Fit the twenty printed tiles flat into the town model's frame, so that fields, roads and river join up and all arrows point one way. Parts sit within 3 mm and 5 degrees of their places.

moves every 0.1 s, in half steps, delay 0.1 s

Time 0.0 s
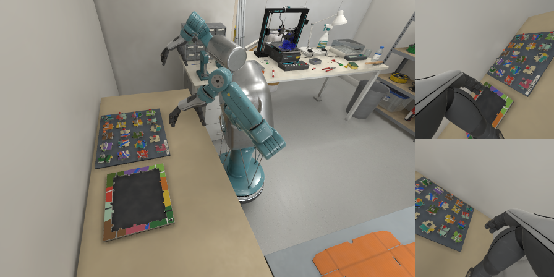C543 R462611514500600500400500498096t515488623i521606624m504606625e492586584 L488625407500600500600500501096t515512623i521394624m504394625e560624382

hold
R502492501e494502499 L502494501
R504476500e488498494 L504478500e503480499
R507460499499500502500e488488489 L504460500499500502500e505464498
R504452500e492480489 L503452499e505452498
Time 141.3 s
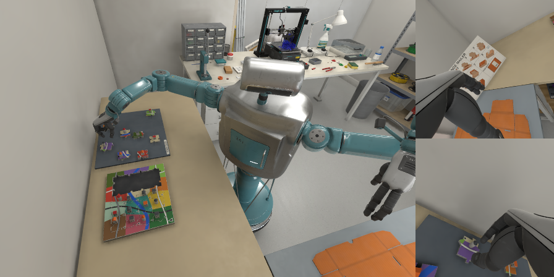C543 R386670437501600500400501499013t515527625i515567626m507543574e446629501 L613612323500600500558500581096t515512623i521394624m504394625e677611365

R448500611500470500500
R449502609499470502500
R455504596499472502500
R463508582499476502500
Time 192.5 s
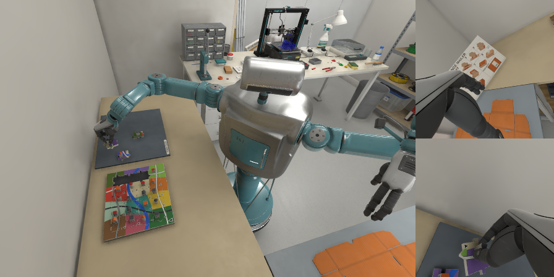C543 R394670423498600501400498507001t515535624i516558625m507544566e442629491 L613612323500600500558500581096t515512623i521394624m504394625e677611365

R594500426498430499500m500501499e501492503
R594500426500430500500
R594502426501430498500
R592504426499432497500
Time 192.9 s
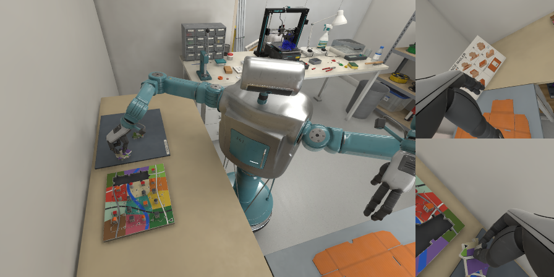C543 R414670407498600500410499457001t515535624i516558625m507545565e442628491 L613612323500600500558500581096t515512623i521394624m504394625e677612365

R587512430498434499500
R578522439498440499500
R555536458498454499500
R530546477498472499500
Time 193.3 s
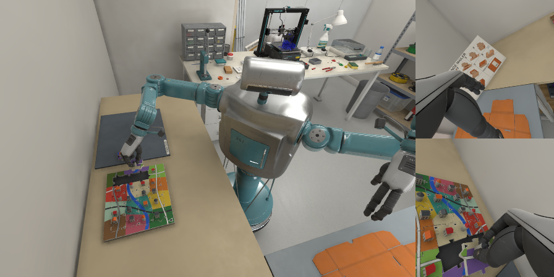C543 R432672392498600500440499420001t515535624i516558625m507545565e441629485 L613612323500600500558500581096t515512623i521394624m504394625e677611365

R512548490500486500500
R502544496e499504497
R500526500
R500508500
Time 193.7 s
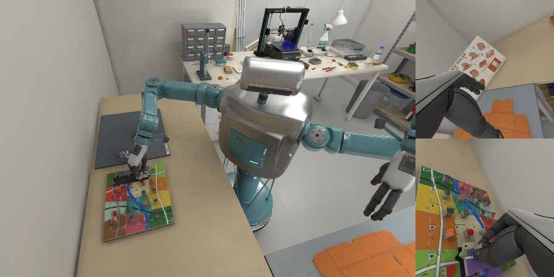C543 R436682389498600500452499412001t515535624i516558625m507545565e440632484 L613612323500600500558500581096t515512623i521394624m504394625e677612365

hold
hold
hold
R499500502498498499500
R499502502
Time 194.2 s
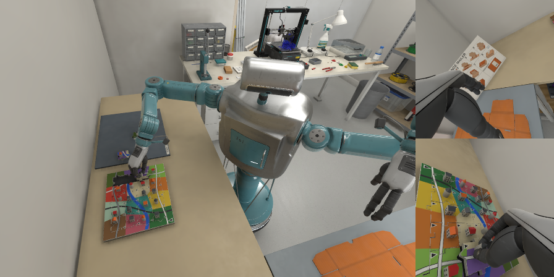C543 R436683389499600499452499412001t515535624i516558625m507545565e440632484 L613612323500600500558500581096t515512623i521394624m504394625e677612365

R499506502500498500500
R500510500
R500512500
R502512501
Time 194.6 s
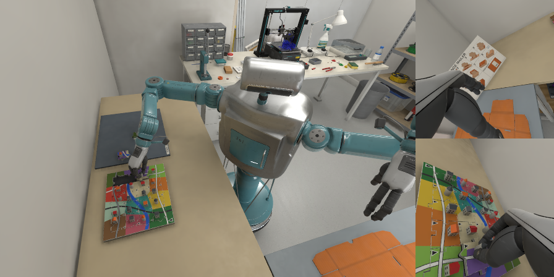C543 R436685389499600499453498412001t515535624i516558625m507545565e440632484 L613612323500600500558500581096t515512623i521394624m504394625e677612365

R500510500
R500510500
hold
hold
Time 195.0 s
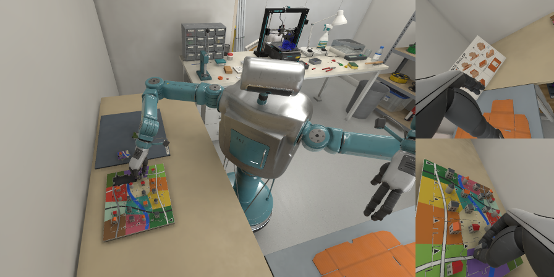C543 R436687389499600499453498412001t515535624i516558625m507545565e440633484 L613612323500600500558500581096t515512623i521394624m504394625e677612365

Rt501506499i501494499
R502500501t500502499i500498499
R502502501t500499500i500500499
Ri500501500
Rt500498500i500501500
R500496500t500497500i500502500
R500472500t500495500i499504500m500500501
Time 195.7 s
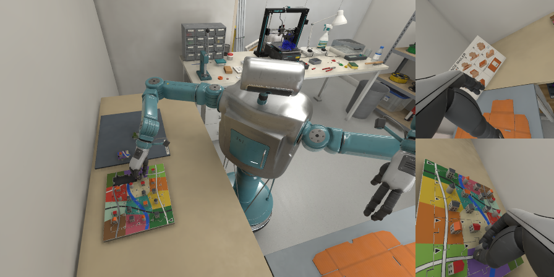C543 R436687390499600499453498412004t515533624i516560625m507545565e440633484 L613612323500600500558500581096t515512623i521394624m504394625e677612365

R494446499t500495500i499506500m500498503
R468432502500496500500m500499503
R436432506500488500500i500502500
R407452520501472498500m500500502
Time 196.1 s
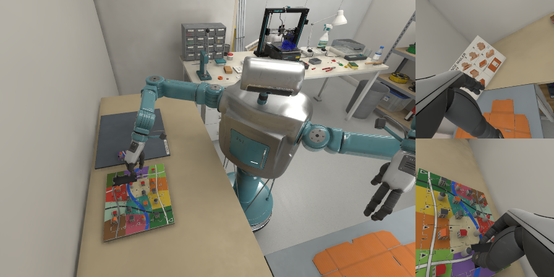C543 R430674390499600499456499410012t515528624i515566625m507544568e441630486 L614612323500600500558500581096t515512623i521394624m504394625e677612365

R390476536501456498500t500499500m500500502
R397492562500444500500m500500502
R419500584501438503500m500500502
R446502594501436503500m500500502
